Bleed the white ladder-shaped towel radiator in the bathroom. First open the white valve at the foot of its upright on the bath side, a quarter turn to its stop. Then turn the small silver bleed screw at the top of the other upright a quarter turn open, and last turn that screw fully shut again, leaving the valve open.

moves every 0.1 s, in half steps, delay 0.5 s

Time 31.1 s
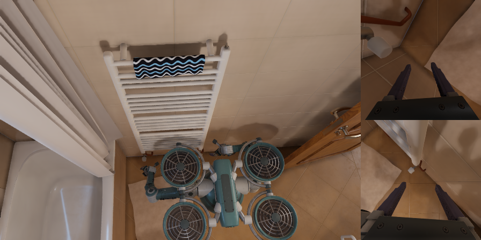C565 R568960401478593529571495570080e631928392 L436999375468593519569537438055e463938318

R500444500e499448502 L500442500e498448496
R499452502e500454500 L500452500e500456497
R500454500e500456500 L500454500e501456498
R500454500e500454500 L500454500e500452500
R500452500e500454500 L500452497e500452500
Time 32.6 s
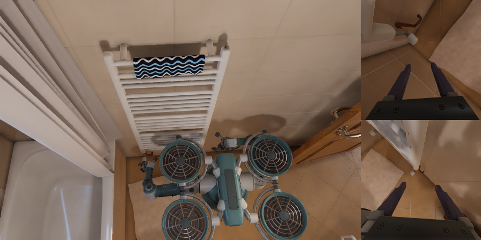C565 R568926401478593529571495570080e631895392 L436989375468593519569537438055e463905318

R500454500e500452500 L500454500e500454500
R500456500e500456500 L500456500e500456500
R500452500e500454500 L500452500e500452500
R500452500e500454500 L500454500e500452500
R500454500e500454500 L500454500e500454500
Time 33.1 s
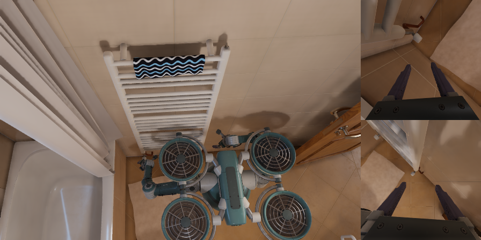C565 R568915401478593528571495570080e631883392 L436978375468593519569537438055e463893318

R500454500e500454500 L500454500e500454500
R500452500e500452500 L501450498e501452498
R500450500e500450500 L501450498e500450500
R500450500e500450500 L500450500e500450500
R500452500e500450500 L499452502e499450502
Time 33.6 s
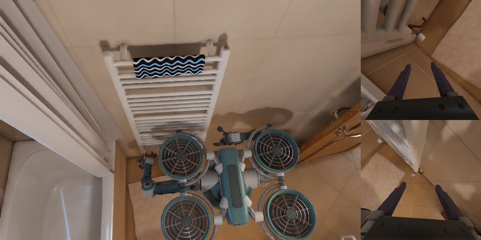C565 R568904401478593528571495570080e631872392 L436967375468593519569537438055e463882318

R500456500e500456500 L499456502e500456500
R500458500e500456500 L500458500e500458500
R500458500e500458500 L501458498e500458500
R500458500e500458500 L500458500e500456500
R500456500e500458500 L500456500e500456500
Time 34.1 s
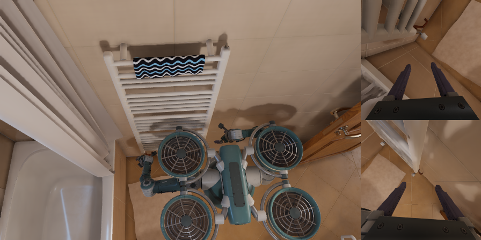C565 R568893401478593529571495570080e631861392 L436956375468593519569537438055e463870318

R500456500e500456500 L500456500e500456500
R500456500e500456500 L500456500e500456500
R500458500e500456500 L500458500e500458500
R500458500e500458500 L500458500e500458500
R500460500e500460500 L500460500e500460500
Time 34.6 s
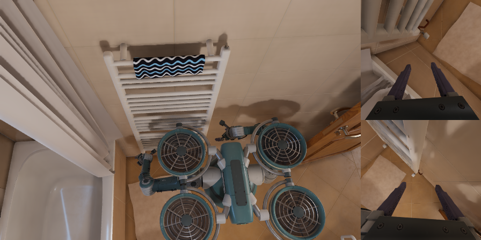C565 R568882401478593528571495570080e631850392 L436945375468593519569537438055e463860318

R500464500e501464498 L500464500e502462501
R500470500e503466500 L500470500e502466504
R500478500e503474500 L500478500e500474503
R500488500e503484500 L500488500e502486501
hold
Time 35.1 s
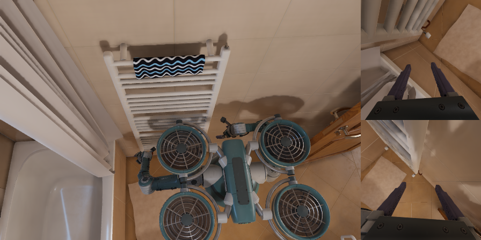C565 R568872401478593529571495570080e631840392 L436936375468593519569537438055e463850318

hold
hold
hold
L500498500
R500496500 L500496500
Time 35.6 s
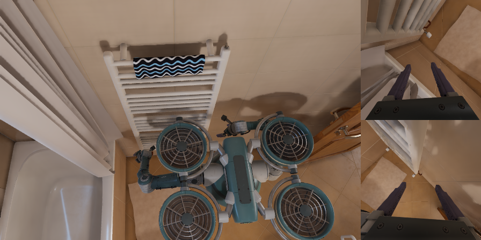C565 R568868401478593529571495570080e631834392 L436931375468593519569537438055e463845318

R500492500 L500492500
R500484500e500486500 L500486500e500484500
R500478500e500476500 L500478500e499476502
R500470500e500468500 L500468500e500468500
R500464500e500464500 L500462500e500464500
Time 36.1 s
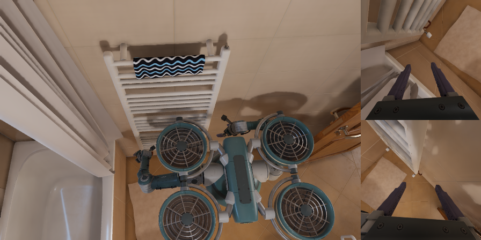C565 R568868401478593529571495570080e631835392 L436931375468593519569537438055e463845318

R500454500e500456500 L500456500e500456500
R500450500e500452500 L500450500e498450499
R500446500e499450502 L500446500e498450496
R499452502e499456502 L500452500e500456497
R499454502e500456500 L500456500e501458498
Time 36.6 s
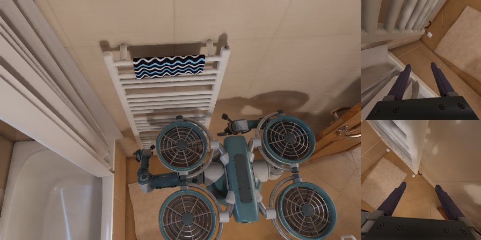C565 R568862401478593529571495570080e631829392 L436925375468593519569537438055e463839318

R500454500e500454500 L500456500e500454500
R500456500e500456500 L500456500e500454500
R500456500e500456500 L498456499e500454500
R500456500e500456500 L500454500e500454500
R500456500e500454500 L500454500e500454500
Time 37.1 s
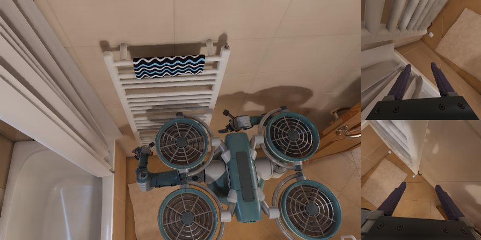C565 R568849401478593528571495570080e631818392 L436912375468593519569537438055e463828318

R500454500e500454500 L500454500e500454500
R500456500e500456500 L500456500e500456500
R500456500e500456500 L500456500e500456500
R500458500e500458500 L500458500e500456500
R500456500e500456500 L500456500e500456500
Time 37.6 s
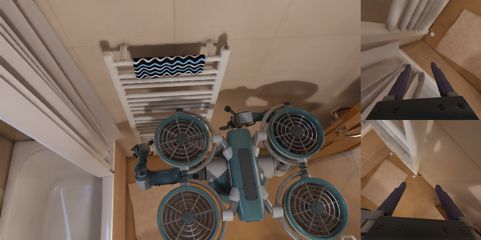C565 R568838401478593528571495570080e631807392 L436901375468593519569537438055e463816318

R500456500e500456500 L500456500e500456500
R500456500e500454500 L500456500e500456500
R500456500e500456500 L500456500e500456500
R500456500e500456500 L500456500e500456500
R500454500e500456500 L500454500e500454500
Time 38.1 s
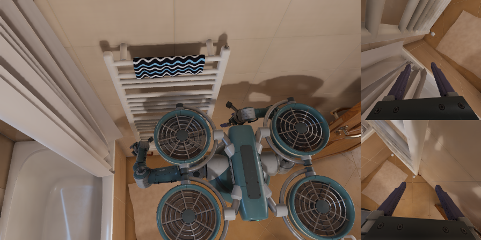C565 R568828401478593528571495570080e631796392 L436891375468593519569537438055e463806318

R500456500e500456500 L501456498e500456500
R500456500e500456500 L500456500e500456500
R500456500e500456500 L500456500e500456500
R500456500e500456500 L500458500e500456500
R500458500e500458500 L500458500e500456500
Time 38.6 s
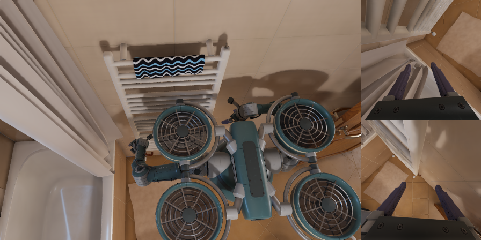C565 R568818401478593529571495570080e631785392 L436881375468593519569537438055e463795318

R500454500e500454500 L500454500e500456500
R500456500e500456500 L500454500e500456500
R500452500e500454500 L500454500e500454500
R500454500e500454500 L500454500e500454500
R500454500e500452500 L500452500e500452500
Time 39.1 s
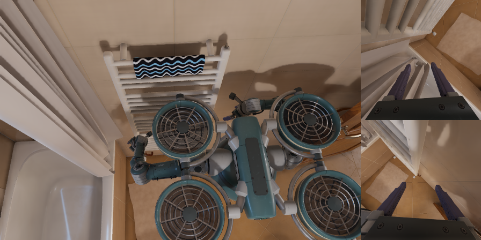C565 R568806401478593529571495570080e631775392 L436869375468593519569537438055e463784318

R500456500e500454500 L500454500e500454500
R500456500e500456500 L500456500e500456500
R500456500e500456500 L500456500e500456500
R500456500e500456500 L498456499e500456500
R500456500e500456500 L500456500e500456500
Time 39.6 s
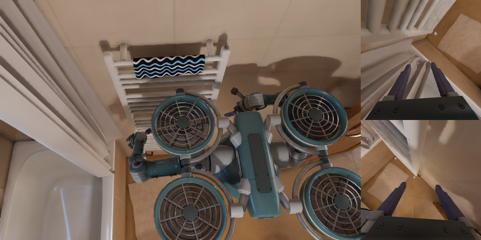C565 R568795401478593529571495570080e631763392 L436858375468593519569537438055e463773318

R500458500e500458500 L500458500e500458500
R500456500e500456500 L500458500e500458500
R500456500e500456500 L500456500e500456500
R500458500e500458500 L500460500e502458501
R500466500e503462500 L500466500e502460504
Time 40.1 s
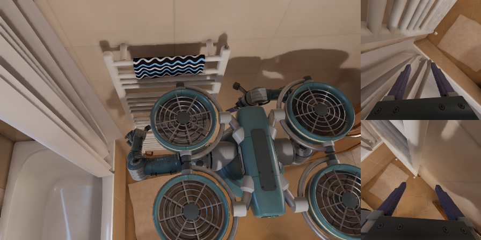C565 R568785401478593529571495570080e631753392 L436848375468593519569537438055e463763318

R500474500e503470500 L500474500e500468503
R500482500e503480500 L500482500e502478501
Re500490500 L500490500
hold
hold
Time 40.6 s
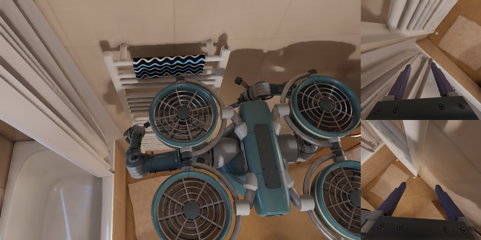C565 R568775401478593528571495570080e631743392 L436838375468593519569537438055e463753318

hold
hold
hold
R500496500 L500498500
R500492500 L500494500
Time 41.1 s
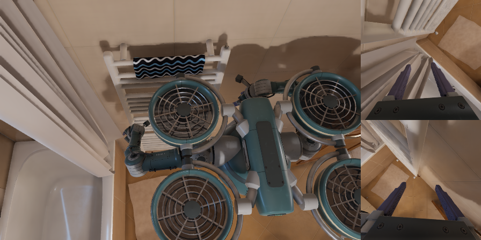C565 R568773401478593529571495570080e631740392 L436836375468593519569537438055e463750318

R500486500e500486500 L500486500e500486500
R500478500e500478500 L500478500e500478500
R500470500e500468500 L500470500e500468500
R500464500e500464500 L501464498e500464500
R500456500e500456500 L500456500e500456500
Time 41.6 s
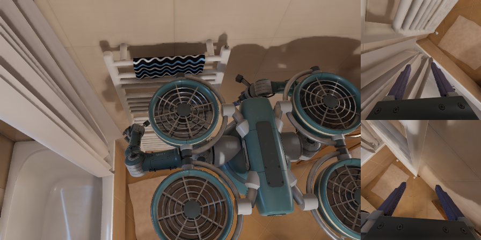C565 R568772401478593528571495570080e631740392 L436835375468593519569537438055e463750318

R499450502e500452500 L500450500e500452500
R500444500e500448500 L500444500e500446497
R500440500e499444502 L500440500e500442497
R500444500e500446500 L500444500e498446499
R500450500e500450500 L500450500e498450499
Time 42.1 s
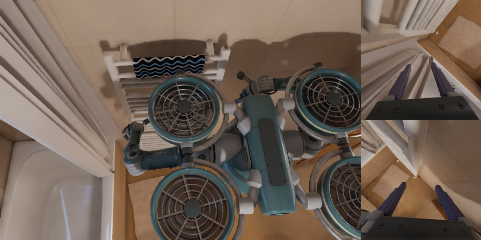C565 R568765401478593529571495570080e631732392 L436828375468593519569537438055e463742318

R500456500e500458500 L500456500e500458500
R500456500e500458500 L500456500e500458500
R500456500e500458500 L500458500e500458500
R500462500e500460500 L500462500e500460500
R500462500e500462500 L500462500e500462500
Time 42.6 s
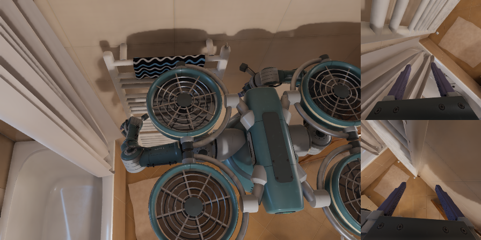C565 R568752401478593528571495570080e631719392 L436815375468593519569537438055e463729318

R500460500e500460500 L498460499e500460500
R500458500e500458500 L500456500e500458500
R500456500e500456500 L500458500e500456500
R500456500e500456500 L500456500e500456500
R500456500e500456500 L500456500e500456500
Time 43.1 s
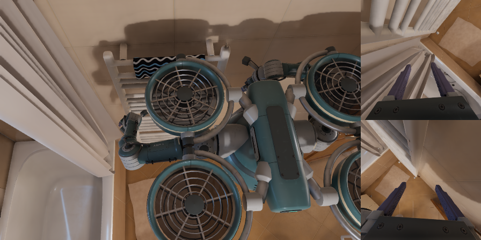C565 R568741401478593529571495570080e631709392 L436804375468593519569537438055e463719318

R500456500e500456500 L500456500e500456500
R500458500e500458500 L500460500e500458500
R500458500e500460500 L500460500e500458500
R500458500e500458500 L500458500e500458500
R499456502e500456500 L500454500e500456500
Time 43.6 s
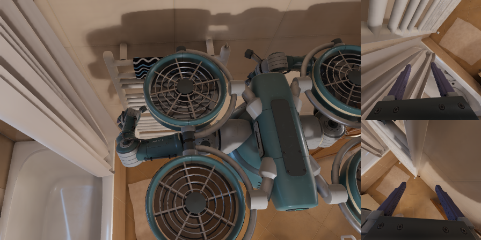C565 R568732401478593529571495570080e631699392 L436795375468593519569537438055e463709318

R499456502e500456500 L500456500e500456500
R500456500e500456500 L500456500e500456500
R500458500e500456500 L500456500e500456500
R500458500e501456498 L500456500e500456500
R500454500e500454500 L500454500e500454500
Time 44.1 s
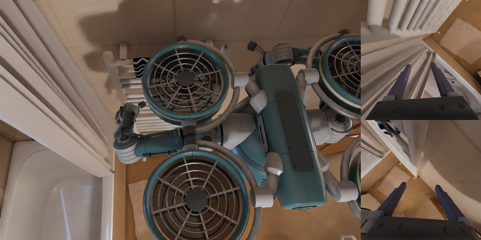C565 R568721401478593529571495570080e631689392 L436784375468593519569537438055e463699318

R500454500e500454500 L500456500e500454500
R500456500e500456500 L500456500e500456500
R500458500e500458500 L500456500e500456500
R500456500e500456500 L500454500e500456500
R500454500e500454500 L500454500e500454500
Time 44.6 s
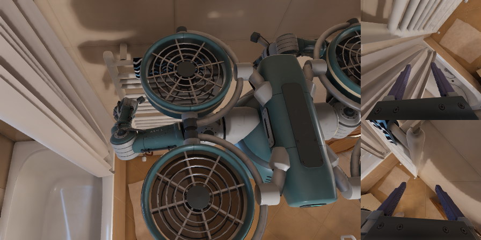C565 R568709401478593529571495570080e631678392 L436772375468593519569537438055e463688318

R500456500e500456500 L500456500e500456500
R500458500e500458500 L500458500e500456500
R500456500e500456500 L500456500e500456500
R500456500e500456500 L500456500e500456500
R500456500e500456500 L500456500e500456500
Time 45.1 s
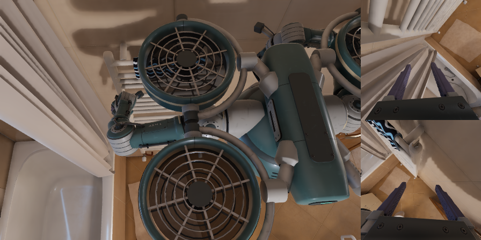C565 R568699401478593529571495570080e631667392 L436762375468593519569537438055e463677318

R500458500e500458500 L500458500e500458500
R500458500e500458500 L500458500e500458500
R500458500e500458500 L500460500e500458500
R500462500e503460500 L500464500e502460501
R500470500e503464500 L500470500e502464504
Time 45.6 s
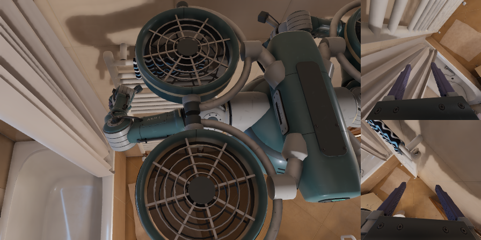C565 R568689401478593529571495570080e631657392 L436752375468593519569537438055e463667318

R500480500e506474499 L500478500
R500486500 L500486500
hold
hold
hold
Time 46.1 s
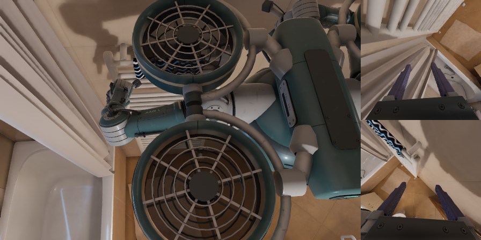C565 R568680401478593529571495570080e631647392 L436743375468593519569537438055e463657318

hold
R475508513496518502489e479486504
R448520528493540505479e454472507
R428528540492558504500e424460506
R423530544495568503468e405470502
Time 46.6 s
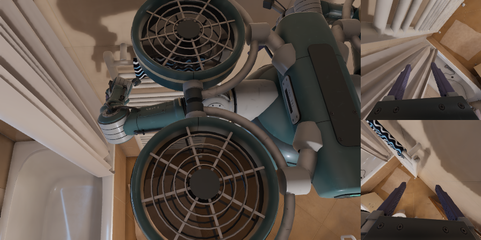C565 R568678401478593528571495570080e631645392 L436741375468593519569537438055e463655318

R426528539499566502500
R438526530502560501460
R453520521503548502465
R468514515503536502465
R480514512
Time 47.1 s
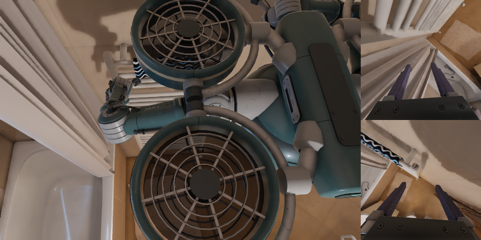C565 R556683407486594530590499544080e619639393 L436741375468593519569537438055e463655318

R491516508502508501500
R498514506
R499508502
R500504500
hold
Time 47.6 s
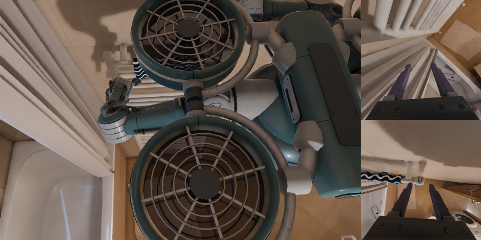C565 R546688413497594534600500509036e602639390 L436741375468593519569537438055e463655318

hold
hold
R499508504
R499516507498498499500
R501522508
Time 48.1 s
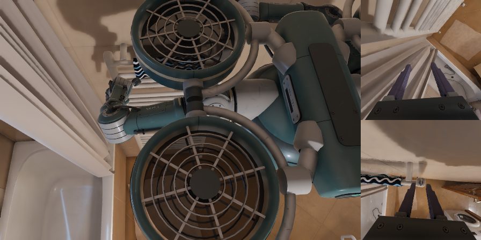C565 R545690413497594534600500508028e602641390 L436741375468593519569537438055e463655318

R501524508
R501522508
R499518507
R499510504
hold
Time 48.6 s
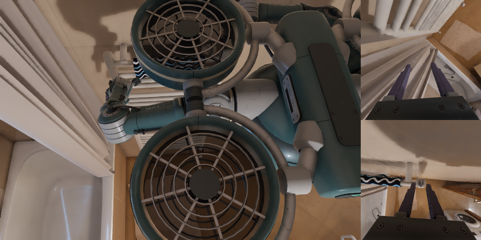C565 R545692414497594534600500509028e602642390 L436741375468593519569537438055e463655318

hold
R500500500500500500472
hold
hold
hold
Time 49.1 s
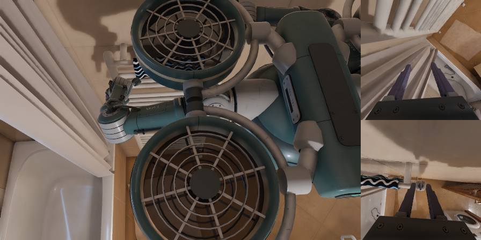C565 R545696416497594534600500509028e602644390 L436741375468593519569537438055e463655318

hold
hold
hold
hold
hold
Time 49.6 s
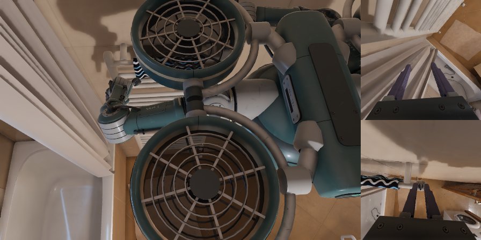C565 R545696416497594534600500509009e602644390 L436741375468593519569537438055e463655318

hold
R500500500500484500500
R500500500500466500500
R500500500500456500500
R500500500500454500500
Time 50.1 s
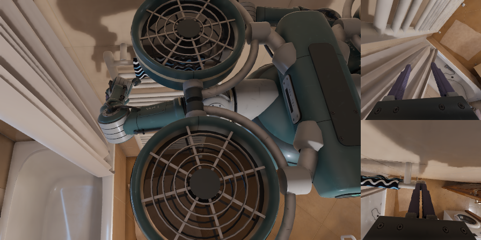C565 R545696416497594534600500508005e602644390 L436741375468593519569537438055e463655318

R500500500500454500500
R500500500500454500500
R500500500500456500500
R500500500500456500500
R500500500500454500500
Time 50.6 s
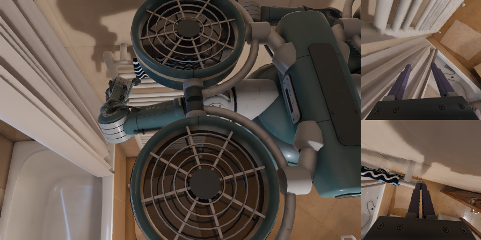C565 R545696416490594532595500531005e607644392 L436741375468593519569537438055e463655318

R500500500500454500500
R500500500500456500500
R500500500500456500500
R500500500500454500500
R500500500500454500500
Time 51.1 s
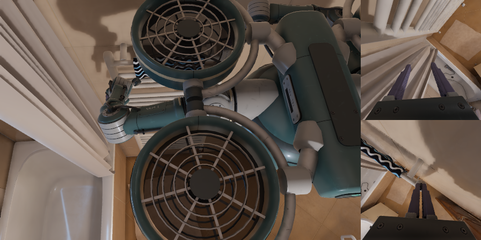C565 R545696416479594527578500563005e613644393 L436741375468593519569537438055e463655318

R500500500500454500500
R502500501500454500500
R502500501500454500500
R502500501500456500500
R502500501500456500500
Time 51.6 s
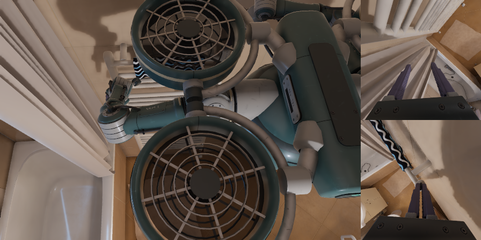C565 R545696416471594517551500586005e617645393 L436741375468593519569537438055e463655318

R502500501500456500500
R502500501500454500500
R502500501500456500500
R502500501501470498500
hold
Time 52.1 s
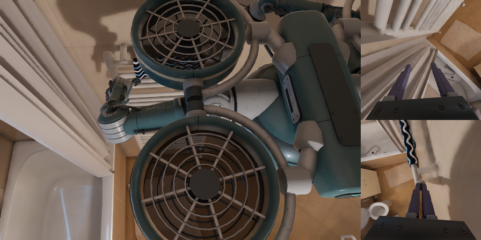C565 R545696416466594505517500599005e617646393 L436741375468593519569537438055e463655318

hold
hold
R502500501501510498500
R502500501501526498500
R502500501500540500500
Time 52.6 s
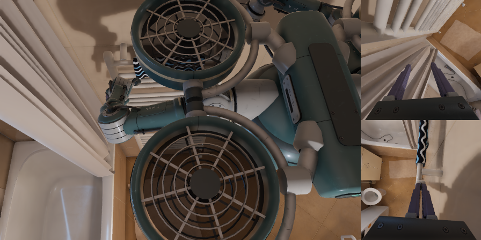C565 R545696416466594497491500600005e615646393 L436741375468593519569537438055e463655318

R502500501500546500500
R502500501500548500500
R502500501500546500500
R502500501500546500500
R502500501500546500500
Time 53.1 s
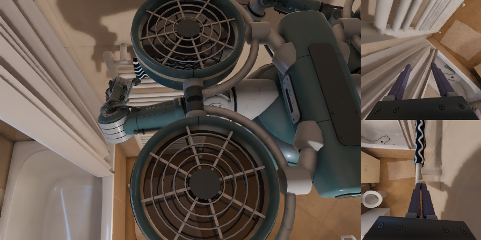C565 R545696416466594501504500600005e616646393 L436741375468593519569537438055e463655318

R502500501500546500500
R502500501500544500500
R502500501498544499500
R502500501498546499500
R500500500498546499500
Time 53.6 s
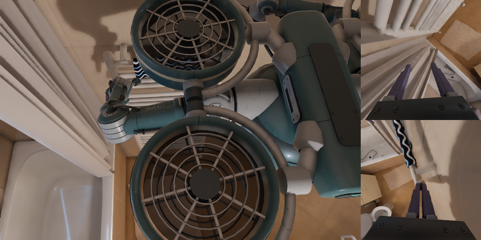C565 R545696416468594514540500592005e618645393 L436741375468593519569537438055e463655318

R500500500498546499500
R500500500498546499500
R500500500500544500500
R500500500500546500500
R500500500500546500500
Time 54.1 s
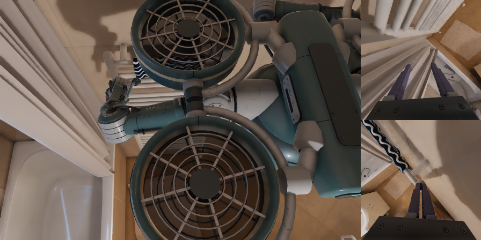C565 R545696416476594525572500570005e615644393 L436741375468593519569537438055e463655318

R500500500500544500500
R500500500500544500500
R500500500500544500500
R500500500500544500500
R500500500500536500500
